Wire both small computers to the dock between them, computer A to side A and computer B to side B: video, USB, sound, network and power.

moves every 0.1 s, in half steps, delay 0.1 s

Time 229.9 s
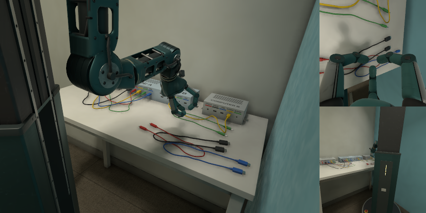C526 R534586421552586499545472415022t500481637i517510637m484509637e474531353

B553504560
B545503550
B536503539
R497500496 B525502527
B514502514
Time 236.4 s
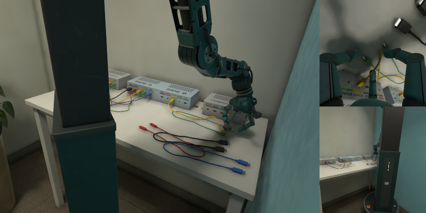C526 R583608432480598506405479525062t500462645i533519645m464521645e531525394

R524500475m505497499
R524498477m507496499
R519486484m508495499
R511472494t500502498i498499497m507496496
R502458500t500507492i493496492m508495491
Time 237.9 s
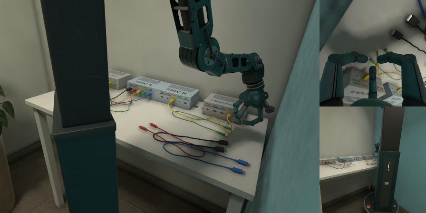C526 R589599427480598505405479525023t500479636i517510636m483510636e531526391

R461484520500496498500t500505497i493496496m507496496
R429482536503486495500t500499502i504502503m496502503
R401486549506470491500
R384498554510456486500
R381510557513448485500
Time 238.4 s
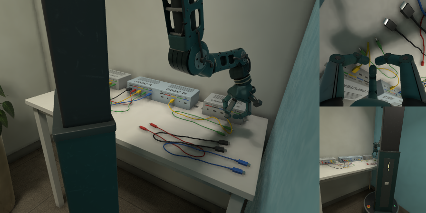C526 R576596434483598505403482514017t500482635i514508635m486508635e521529388

R394528551514452487500
R416544540511462492500
R442550529507476497500
R465544519
R482530512
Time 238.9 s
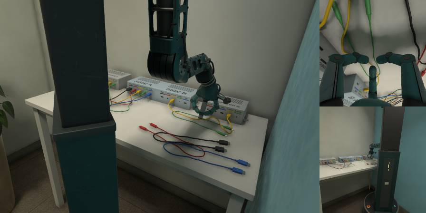C526 R552603445491599509403493477021t500481636i516509636m484509636e509531380

R493512505502500500500
R498502500
hold
hold
R500518500t500502500i499500500m501499500
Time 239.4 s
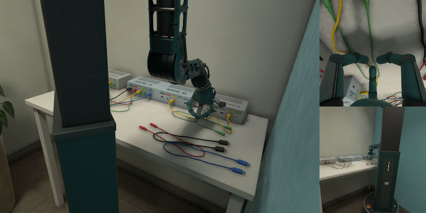C526 R550607447491599510403494476021t500481636i516509636m484509636e509531380

R500534500t500503499i497499499m502499499
R500536500t500502500i499499500m501499500
R500528500
R502516500t500502499i497498498m503498498
R500508500t500504501i496498501m504498501
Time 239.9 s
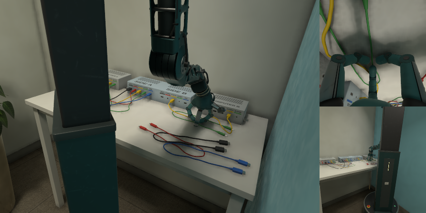C526 R550614447491599510403493476017t500484636i514508636m485509636e510531382

R500504500t500504501
R504504497t500504501i497498501m503498501
R517502484t500500499i499499499m501499499
R533502469t500502498i496498497m504497497
R544502461t500504497i494496496m507496496
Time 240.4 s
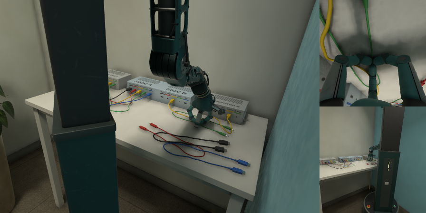C526 R551615446491599510403494476007t500489636i510506636m489506636e511531382

R546502461t500505498
R544500463t500498502i502501502m498501502
R544500461t500500501i500500501m500500501
R544500461t500503499i497498499m503498498
R540500464t500504498i495497497m505497497
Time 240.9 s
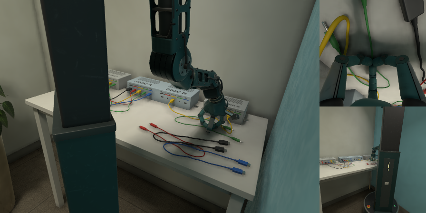C526 R562615436491599510403493476002t500490636i507504635m492505635e511531380

R527498479t500500499i499499499m502499499
R511490492t500494500i505503500m496502500
R502466500t500491501i509505502m492505502
R498446500t500491502i509505502m492505502
R500456500t500494501
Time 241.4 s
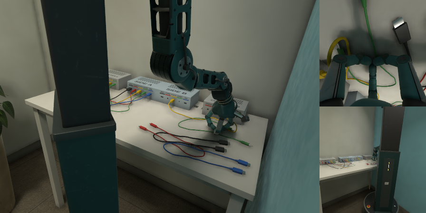C526 R568612431491599510403493476010t500486636i511506635m489506635e511531378

R500482500t500498500
hold
hold
Rt500501500
hold
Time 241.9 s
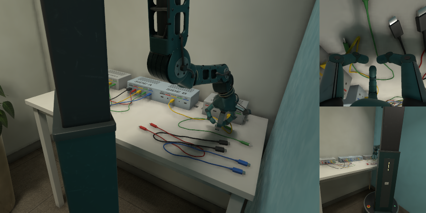C526 R568606431491599510403494476022t500480636i516509637m484510637e510531377

R494490503500504500500
R485470507500510500500
R476460511498526500500
R474466513496550501500
R476476515494568501500
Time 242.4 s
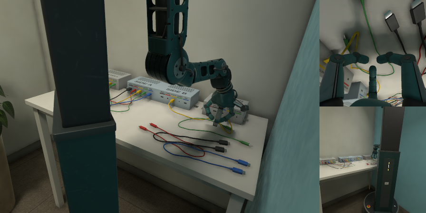C526 R565602433492599511401493485021t500481636i516510637m484510637e508531376

R476482515494576501500
R476486515496576501500
R476490515496576503500
R478492512495576505500
R478494512495576505500
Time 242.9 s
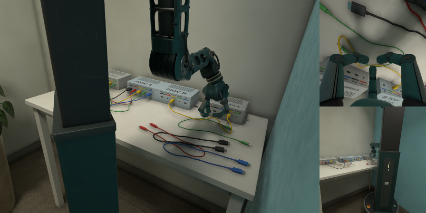C526 R559597436498599510412493547021t500481636i516510637m484510637e511531382

R478496512497576505500
R478498512497576505500
R480498512505574505500
R479498510518570501500
R477500506528568499500
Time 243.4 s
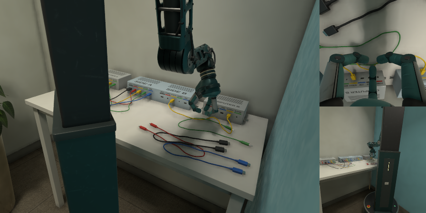C526 R553596439501600509461492592021t500481636i516510637m483510637e516529392

R476500504533566500500
R479502506529568503500
R481502510524570508500
R484504511519572513500
R483504509514572518500
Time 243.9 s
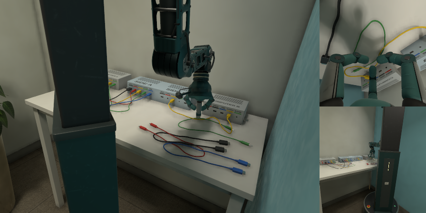C526 R548596442512595529520469593021t500481636i516510637m483510637e512530384

R483504509508572521500
R483504509502572522500
R484504511494570523500
R482506514487568527500
R482510514485568527500
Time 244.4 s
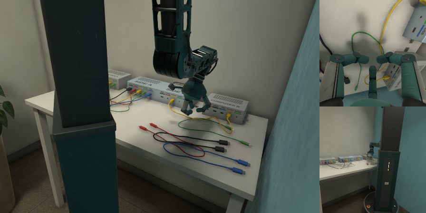C526 R544597445514596525576473559021t500481636i516510637m483510637e513530385

R480512514486568525500
R480516512491570518500
R478518510498572509500
R477520508502570502500
R479520508506562499500
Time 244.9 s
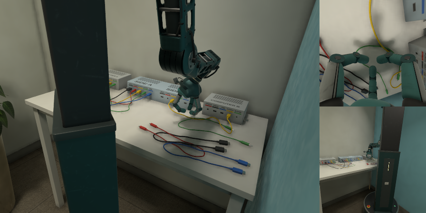C526 R538601448507599510600493504021t500481636i516510637m483510637e516529389

R483524509504544499500
R483528509502522500500
R487524508502508500500
R493512503
hold
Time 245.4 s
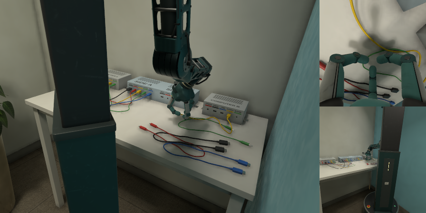C526 R534607450511599509595492471021t500481636i516510637m483510637e512530385

R500500498
hold
R500510500i499500500m501499500
R500526502t500502499i497498498m504498498
R500534502t500502500i498499500m502499500
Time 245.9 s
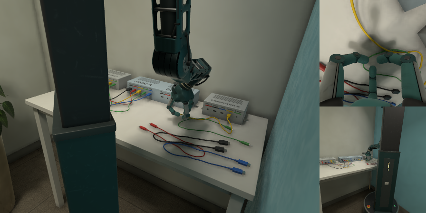C526 R533608450511599509595492471021t500481636i516509637m484509637e512530385

R500532500t500501499i499499499m501499499
R500522500t500503499i497498498m503498498
R500512500t500504500i496498500m504498500
Rt500504501i497498501
R500502500t500504501i497498501m503498501
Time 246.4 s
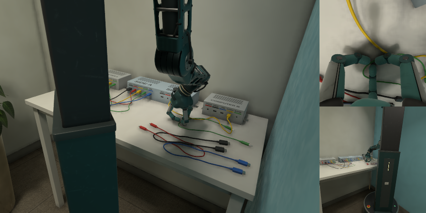C526 R533615450511599509595492471012t500485635i512507635m488507635e514530387

R488504502t500499500i499500500m501500500
R468504504t500502499i496498498m504498498
R450502507t500504498i494496496m506497496
R443502509m506497496
R441502511t500503498i495497497m505497497
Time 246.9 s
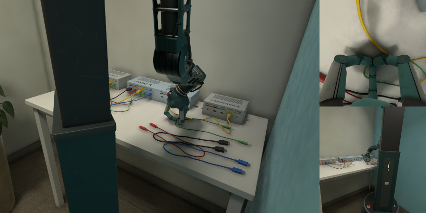C526 R528615451511599509595492471002t500490635i508505634m493504634e512530386

R443500511
R445500508t500503498
R445500510i497498498
R445500510t500503499i497498499m504498498
R445500510t500502499i498499499
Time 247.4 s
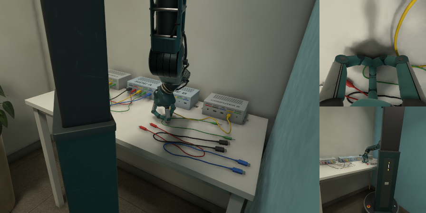C526 R514615454511599509595492471000t500491635i506504634m493504634e509530385

R445500510m503498499
R445502510t500501500i499500500m502499499
R445502510i500500501m501499500
R445502510i501500501
R457502508m501500500
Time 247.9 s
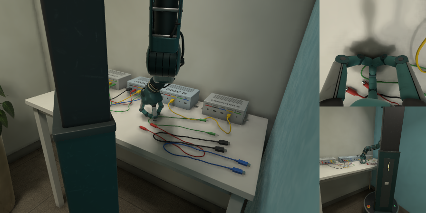C526 R499615457511599509595492471000t500491635i506504634m493504635e506530386

R476502504t500500501
Ri501501501
hold
hold
Rm500500501
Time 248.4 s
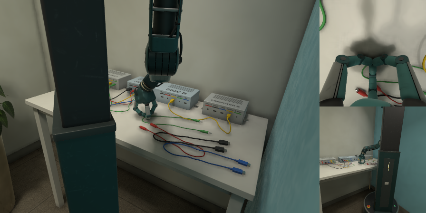C526 R493615458511599510595492471001t500491636i507504635m493504635e505530387

R492502500
R470502502
R452502503
R446502504
R446502504
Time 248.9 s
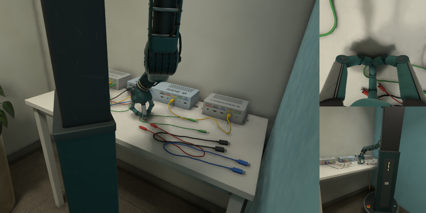C526 R488615459511599510595492471001t500491636i508504635m493504636e504530388

R446502504
R446504504
R446504504
R445502502
R447502498
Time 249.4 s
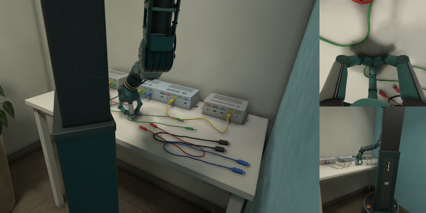C526 R474615460511599510595492471001t500491636i508505635m493504636e501529391

R448504494
R449502491
R449502487
R446504486
R455502486
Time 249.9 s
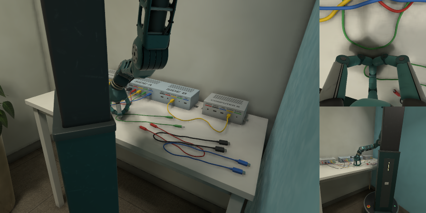C526 R461615458511599510595492471001t500491636i508505635m493504636e496528393

R476502492
hold
hold
hold
R502500500t500499500i501500501m499500500
R502492500t500495500i504502501m496502500
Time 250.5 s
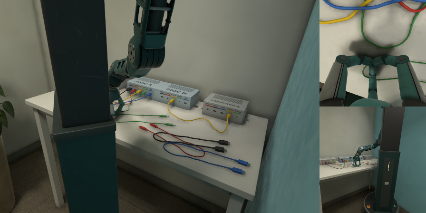C526 R454615457511599510595493471001t500491636i508505635m493504636e494528394

R502466502t500492500i507504501m492504500
R504442501t500492500i508504500m492505500
R519432503500504500500i505503500
R539438501502510498500
R572448505503526495500
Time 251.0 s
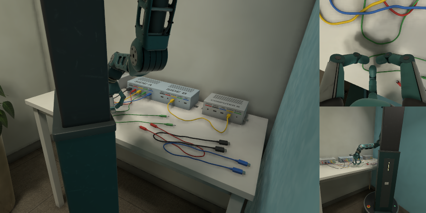C526 R456605457511599510595493470019t500482636i515509636m485509636e497529390

R603460507506544491500
R622476510508560486500
R628492508507566484500
R628504510505566483500
R626510511505564483500
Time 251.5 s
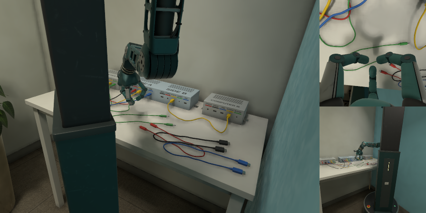C526 R482596458522597508575488435021t500481636i516509636m484510636e503531380

R610520510503552485500
R591530507502538487500
R564530506500522492500
R542526504
R519516503
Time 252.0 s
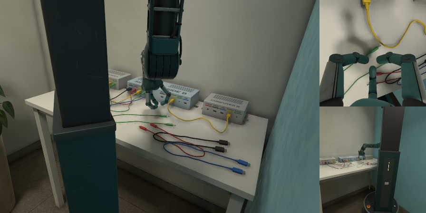C526 R508601460533594498542483411021t500481636i516509636m483510636e505531381

hold
hold
hold
hold
R500520498
R500540498500502500500
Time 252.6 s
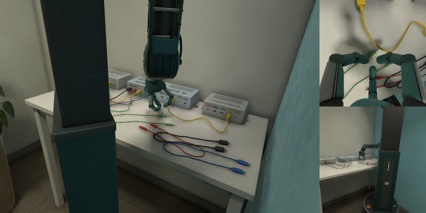C526 R510603460534594498541483410021t500481636i516509636m483510636e505531381

R500548498
R500540500
R500528500
R500516500500500500500t500503500i498499500m502499500
R500510500t500501500i499499500m501499500
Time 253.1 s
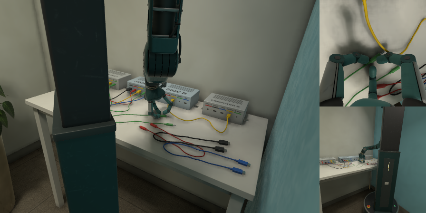C526 R510613460534594497540483410021t500481636i516509636m483510636e504531384

R500508500t500504499i496498498m504498498
Rt500506497i492495495m508496495
Rt500507496i490494495m509495494
Rt500506497m507496496
Ri495497499m506496497
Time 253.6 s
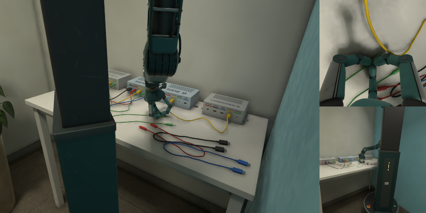C526 R510614460534594498540483410006t500487634i508505631m490506633e504530385

Rt500506497i497498500
Rm507496497
Rt500507496i497498500
R500498498m508496496
R494492499
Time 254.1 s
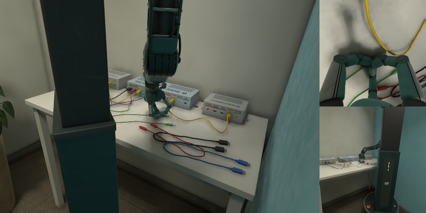C526 R510614460534594498540483410003t500488635i505503630m490506634e504530385

R490484500t500506496i498499500m506496496
R490468500t500506497i499499500m506497497
R496456499
R500456500i498499500
R500466500t500505497i499499500m505497497
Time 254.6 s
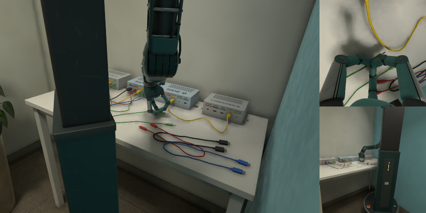C526 R508608460534594497540483410002t500489636i505503632m490506635e504531383

R500482500i499500500
R500494500i498499500m506497497
Rt500506496i497498499m507496496
hold
R502496502t500507495
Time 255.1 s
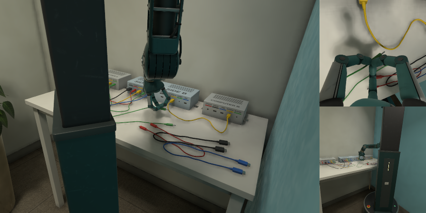C526 R508603460534594497540483410002t500489637i505503633m491505636e504531382

R511478506500494498500
R522462510500486498500
R531464512499466496500
R536476516499448494500
R536492516501438494500
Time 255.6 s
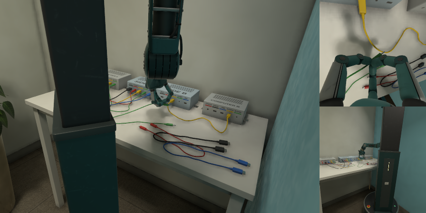C526 R512598461535594501550482415002t500489637i505503633m491505636e505531381

R536502516501434494500t500508495i496498497m509495494
R534512516500432492500t500509494i495497496m510494493
R528518521502432491500i494496495m511494492
R523526522505430493500t500509494
R521530523505432493500
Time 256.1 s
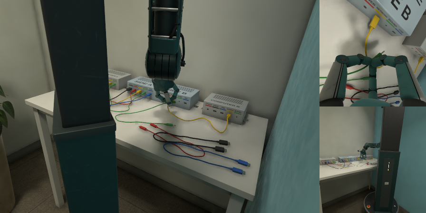C526 R521599466534591522587478456001t500490637i505503633m491505636e507531381

R519528525505438495500
R517524527503450495500
R518516529502470498500t500508494i495497496m509495493
R515510528t500507495i496498498m508495494
R512504518500498500500
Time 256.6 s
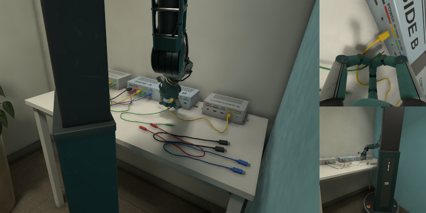C526 R525605473523589539597475500001t500490637i505503633m491505636e511529390

hold
hold
hold
R501498506509502496500
R502498512515506495500
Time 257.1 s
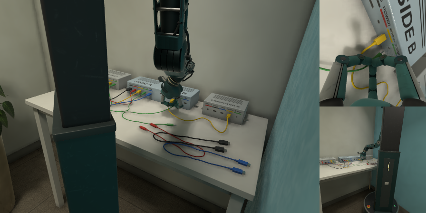C526 R526606475523589539597475501001t500490637i505503634m491505637e512529393

R504500511513506495500
R504500511509504496500
R504500509
R503500507
R506500511
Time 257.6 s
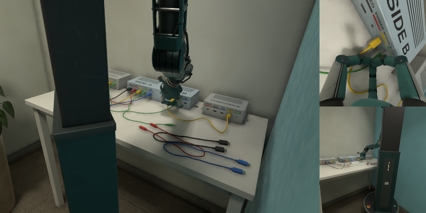C526 R527605478527584547596472495001t500490637i505503634m491505637e511529391

R508500511
R506500509
Rt500508495i495497497m509495494
R503498506t500508494i494497496m510494492
Rt500509493i493496495m511494491
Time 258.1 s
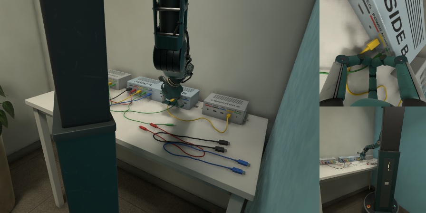C526 R528606479527584547596472495001t500490637i505503634m491505637e512529393

Rt500511492i491495493m513492489
R507498513504500499500t500516488i486492487m519489483
R512498518507500497500t500517486i484491485m520488481
R514496522509500494500
R515494524511500494500
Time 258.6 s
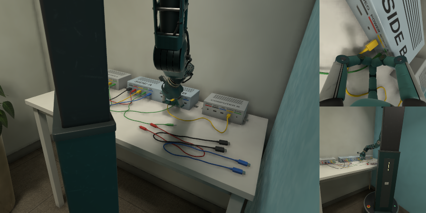C526 R529606480527583548596472495000t500490637i504503634m491505637e512529393

R518494529
R520496533
R518494529
R515494528
R510494519
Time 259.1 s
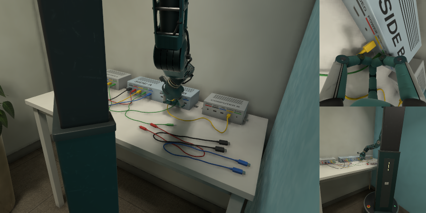C526 R530606482528581551595470495000t500490637i504502633m491505637e512528394

R503496507
R498498502
R495498497m521488480
hold
hold
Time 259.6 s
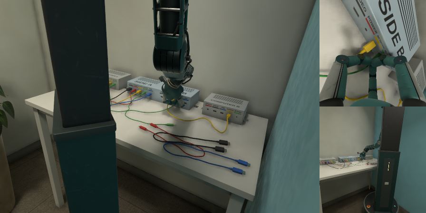C526 R530605482529580552595470493000t500490637i504503634m491505637e511529392

Rt500517486i484491484
hold
Ri484491485m521488480
Rt500512490i490494490m515491486
Rt500501496i501501498m504498495
Rt500493499i510506502m495503499
Rt500492500m493504500
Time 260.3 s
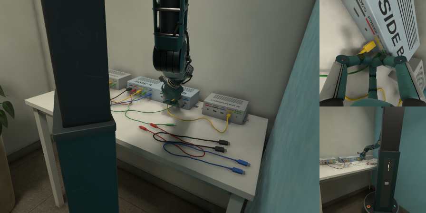C526 R529605481529580552595470493001t500490637i505503634m491505637e511529392

Rt500491501i508505503m493504501
Rm497502501
Rt500494501i504502502
R498500498t500495502i504502502
R495498493i504502502
